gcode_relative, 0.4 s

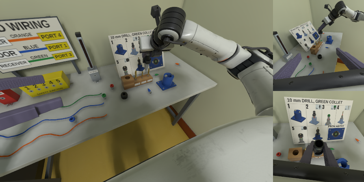R 569 -261 232, 73 -16 -66, -21 -98 0, 32. L 387 135 289, 45 -82 -35, -87 -49 3, 128. Camera 144 -29 468, 62 -25 -74, -37 -93 0

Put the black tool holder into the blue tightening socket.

T1 G91 G1 X-27.2 Y-79.7 Z-6.2 A0.2 B0.3 C-16.7 S0.4
